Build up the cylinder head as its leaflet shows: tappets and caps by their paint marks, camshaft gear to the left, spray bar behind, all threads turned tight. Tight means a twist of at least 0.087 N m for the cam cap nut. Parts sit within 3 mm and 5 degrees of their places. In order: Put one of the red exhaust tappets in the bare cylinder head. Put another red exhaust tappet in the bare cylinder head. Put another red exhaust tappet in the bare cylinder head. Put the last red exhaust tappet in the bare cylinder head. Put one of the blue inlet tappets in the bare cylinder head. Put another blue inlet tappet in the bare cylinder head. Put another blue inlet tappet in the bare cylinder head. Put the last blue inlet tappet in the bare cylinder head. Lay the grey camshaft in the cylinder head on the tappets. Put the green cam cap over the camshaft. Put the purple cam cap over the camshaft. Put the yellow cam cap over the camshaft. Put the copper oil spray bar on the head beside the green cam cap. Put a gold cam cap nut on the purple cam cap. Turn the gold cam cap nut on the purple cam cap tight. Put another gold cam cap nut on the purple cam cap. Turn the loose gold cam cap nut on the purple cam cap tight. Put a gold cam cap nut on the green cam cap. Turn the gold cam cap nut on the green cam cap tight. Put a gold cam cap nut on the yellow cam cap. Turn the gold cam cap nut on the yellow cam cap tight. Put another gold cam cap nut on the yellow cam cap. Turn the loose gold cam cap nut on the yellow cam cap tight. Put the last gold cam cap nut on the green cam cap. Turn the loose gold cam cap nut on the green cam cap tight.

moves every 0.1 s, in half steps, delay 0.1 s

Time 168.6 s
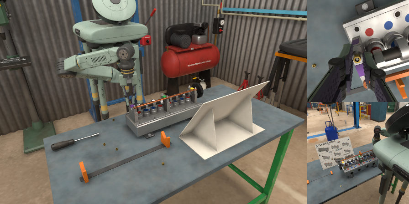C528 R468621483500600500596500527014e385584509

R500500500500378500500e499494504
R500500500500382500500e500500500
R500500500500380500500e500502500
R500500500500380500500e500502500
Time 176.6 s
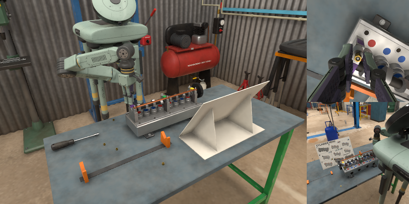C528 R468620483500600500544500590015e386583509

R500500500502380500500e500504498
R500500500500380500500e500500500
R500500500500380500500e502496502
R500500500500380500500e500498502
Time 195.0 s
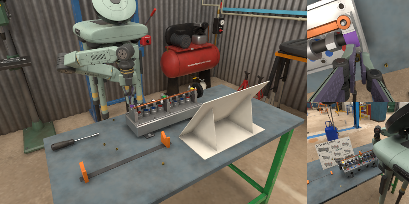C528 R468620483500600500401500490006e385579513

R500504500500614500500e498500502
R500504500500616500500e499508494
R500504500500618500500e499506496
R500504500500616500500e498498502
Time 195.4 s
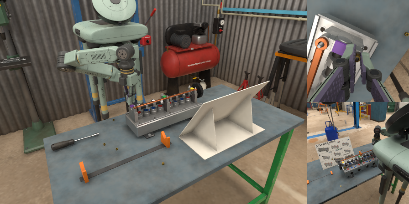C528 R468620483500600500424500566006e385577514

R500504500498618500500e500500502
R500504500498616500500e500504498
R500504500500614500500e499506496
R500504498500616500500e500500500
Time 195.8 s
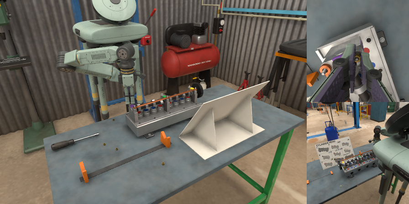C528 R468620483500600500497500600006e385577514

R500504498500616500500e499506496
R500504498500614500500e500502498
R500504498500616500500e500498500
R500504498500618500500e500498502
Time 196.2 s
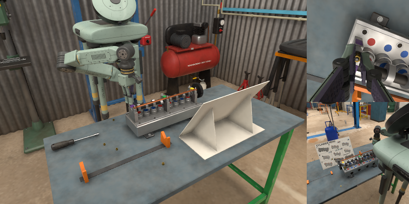C528 R468620483500600500571500570006e385577513

R500504498500618500500e499508496
R498504498500616500500e501506496
R498504498500602502500e500502498
R498504498500582502500e500500500
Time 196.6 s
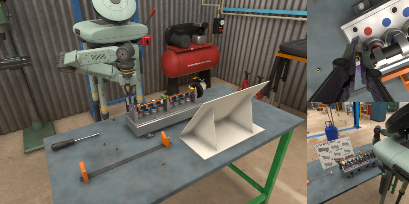C528 R468620483501600500600499496006e385578513

R498504498500564502500e501504496
R498502498500556500500e500498502
R498502498500550500500e500500500
R498502500500544500500e499510494
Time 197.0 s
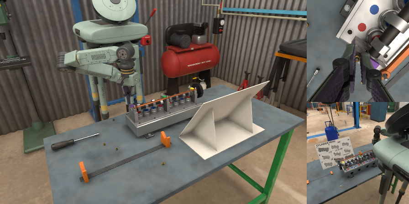C528 R468620483501600500588500453006e385578513

R498502500500536502500
R498502500500526502500
R498502500500516502500
hold
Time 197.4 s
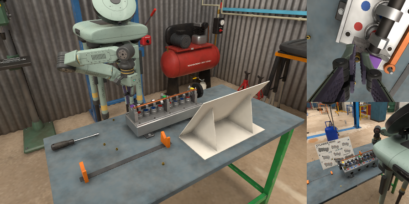C528 R468620483500600500576500435006e385577513

hold
R500500500500500500500
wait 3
R500500500500500500510
R500500500500500500509
hold
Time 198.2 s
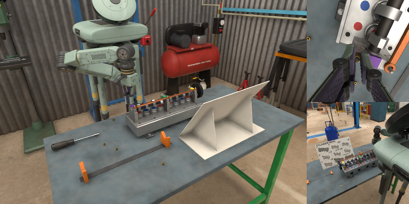C528 R468620483500600500575500434006e385577514

hold
hold
hold
R500488500500502500500
R498476500500498500500e502506491
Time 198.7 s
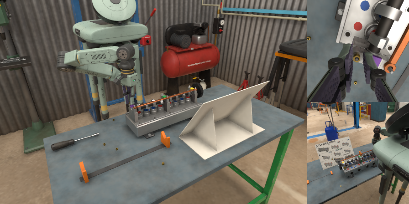C528 R468620483500600500575500434015e385577514

R495468497500482500500e503518481
R493468493500460500500
R485476483500444500500
R474488472500434500503e494514499
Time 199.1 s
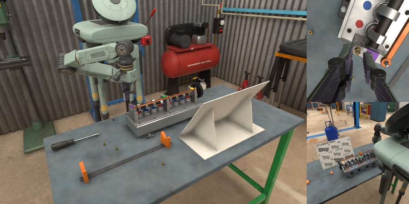C528 R468615482500600500583500444015e386579511

R462506458500432502500e487500519
R450518448500432502500e483498528
R439532436500432500500e478512526
R434540429500434500500e478520522
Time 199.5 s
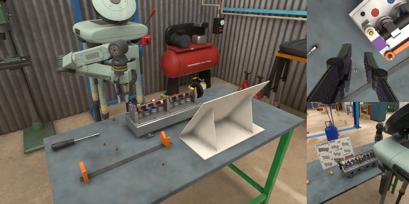C528 R460615474500600501599500488018e384582513

R435546433498432500500e481522518
R444548441498430500500e485516515
R452550450498430500503e488508514
R457554453498430500500e489522506
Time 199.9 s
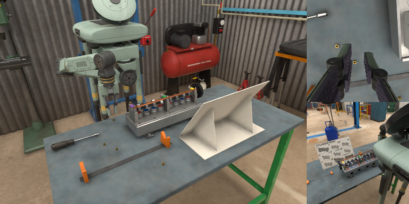C528 R447624461500600501593499536018e380586516

R462560460498430500500e489536498
R467564467498428500500e490528502
R475568474498430500500e492526501
R482568481498432500500
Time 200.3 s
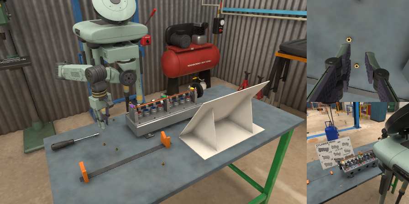C528 R439636452500600501564499577021e378591517

R489572486500434500500
R495566493500440500503
R498550498498460500500
R498534500498480500500
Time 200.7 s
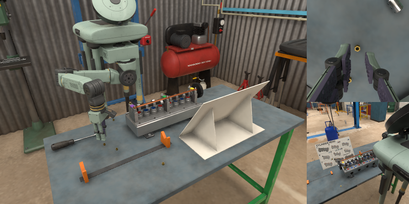C528 R436650449500600501522499597021e376600516

R500518500
hold
hold
hold
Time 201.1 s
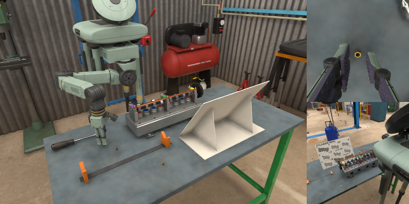C528 R436655449500600500514500599024e376603516

R500508500
R502516498500502500500
R502522500
R502520500
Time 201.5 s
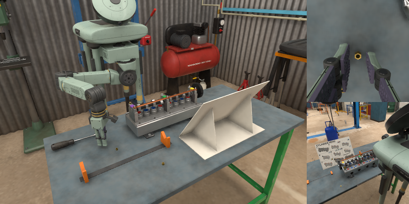C528 R436657449500600500515500599024e376604516

R500512500
R500504500
hold
R500500500500500500483
hold
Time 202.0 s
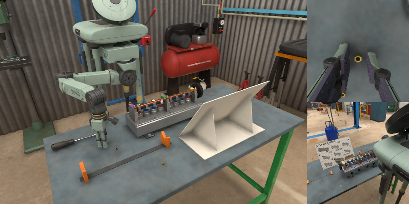C528 R437660449500600500515500599024e376605516

hold
hold
hold
hold
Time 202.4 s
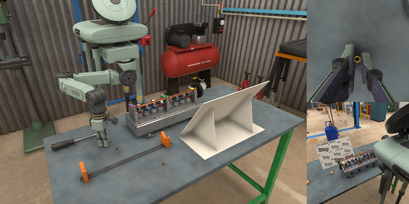C528 R436659449500600500515500599008e376605516

hold
R500500500500500500497
hold
hold
hold
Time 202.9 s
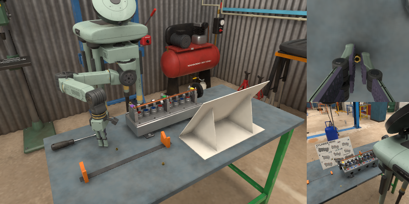C528 R436659449500600500515500599007e376605516

hold
R500488500
R500474500500494500500
R502458502500474500500
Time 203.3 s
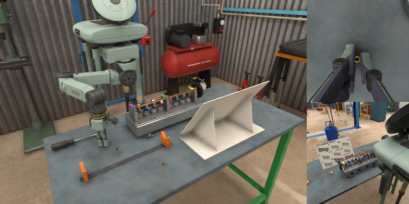C528 R436659449500600500515500599006e376604516

R507448503500454500500
R511440506500438500500
R518438511500432500500e509462496
R525440516500432502500e512448498
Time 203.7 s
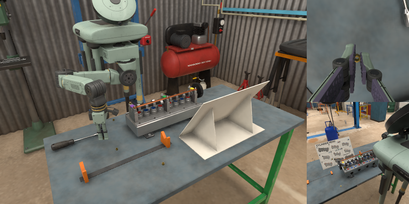C528 R438649450500600500486500599006e377601515

R534442518500434502500e515458491
R541444523502434500500e515458493
R546444526502432500500e519454492
R548448528500432500500e520464488
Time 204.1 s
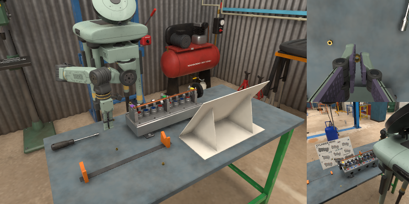C528 R444636454500600500440500580006e379591514

R552450529500432500500
R552452529502432500500
R552452529502432500500
R552452529502432500500e526474477
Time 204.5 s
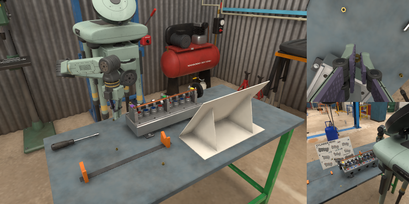C528 R455625460500600500410500543006e384586510

R552452529502434500500e528458487
R553452531500434500500e531468480
R553458531500434500500e531490468
R546472526502434500500e530506462
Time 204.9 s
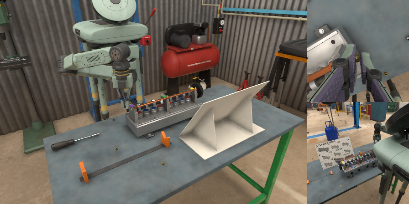C528 R466615466500600500400500495006e389580506

R536488520502434500500e524510467
R525504514500436500500e512502486
R516516509500442500500e505502493
R507522505500460500500
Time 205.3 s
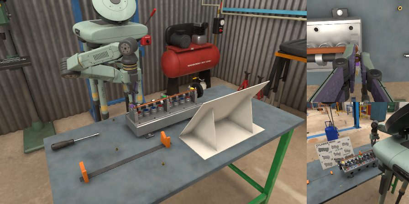C528 R474612470500600500414500450006e394581500

R502522502502480500500
R500516500
R500506500
hold
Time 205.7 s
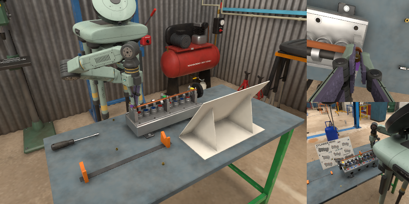C528 R475616471500600500425500434006e394583498

hold
R500500500
R500502500
R500504500
R500506500
R500506500
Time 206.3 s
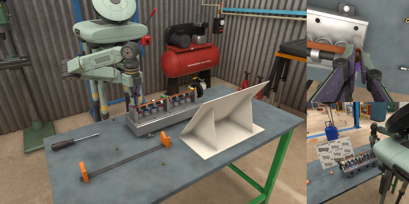C528 R475616471500600500425500434006e394583498

R500506500
R500506500
R500506500
R500506500
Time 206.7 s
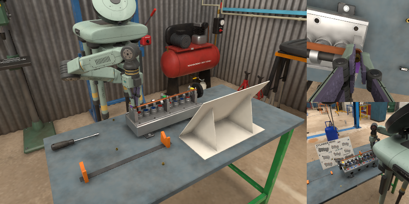C528 R475617471500600501425500434006e394584498

hold
hold
R502502500498528498500
R502502500498560498500
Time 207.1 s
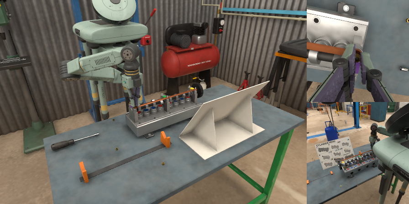C528 R475618471500600500425500434006e394584498

R502502500500590500500e498450533
R502502500500610500500e500462524
R502502500500618500500e499492506
R502502500500618498500e498502500
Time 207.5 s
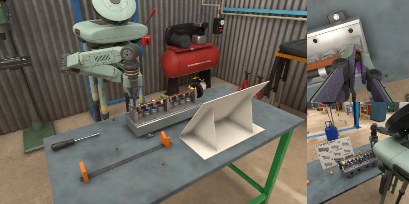C528 R475618471499600500401499487006e393577503

R502502500500620498500e498498502
R504502499498618498500e500500500
R504502499500618498500e500500500
R504502499500618498500e500502498
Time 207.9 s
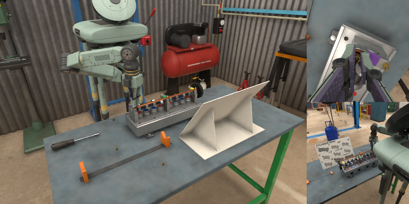C528 R475618471500600500425500566006e393577503

R504502499500618498500e500502498
R504502499500622500500e501506496
R504502497500622500500e502502498
R504502497498620498500e500504498
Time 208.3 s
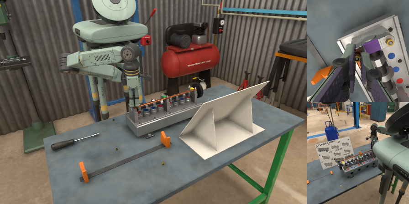C528 R475618472500600500500500600006e393577503

R504502497498620498500e498500500
R504502497500618498500e499506496
R504502497500622500500e502500498
R502502498500622500500e502502498
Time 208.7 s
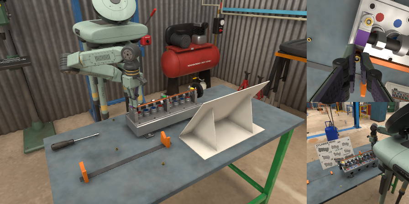C528 R475618471500600500576500565006e393577503

R502502498500618498500e500502500
R502502498498618498500e499508496
R502502498498618500500e500502498
R502502498500622500500e500494502
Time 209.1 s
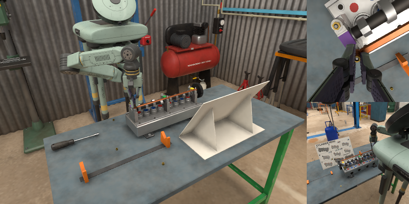C528 R475618471500600500599500486006e393577503

R502502498500622498500e500498502
R502502498500614498500e499512494
R502502498500598500500e500504498
R502502498500578500500e500498500
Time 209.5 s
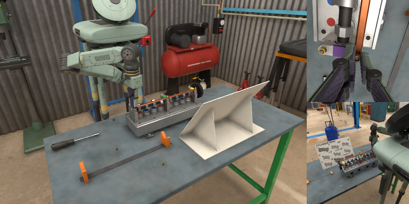C528 R475618471500600500554500416006e393577503

R502502500500546498500
hold
hold
R502502500500498500500
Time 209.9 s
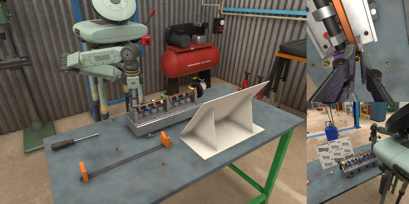C528 R475618471500600500519500402006e393577503

R500500500500500500500
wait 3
R500500500500500500508
hold
hold
